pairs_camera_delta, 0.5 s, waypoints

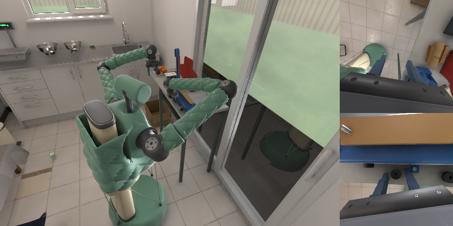R 51 -103 1568, 29 61 74, 57 51 -64, 43. L -152 -347 1594, -1 80 60, 93 -21 30, 56. Base. Camera 885, 2 -79 -61

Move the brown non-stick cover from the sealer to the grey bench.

R: position x=+30 y=-79 z=-71 rotation rx=-5.4 ry=-23.1 rz=-11.7 grip=+21 | L: position x=+0 y=+0 z=-1 rotation rx=+0.1 ry=+0.0 rz=+0.0 | base forward=+0 left=+0 turn_left=+0.0
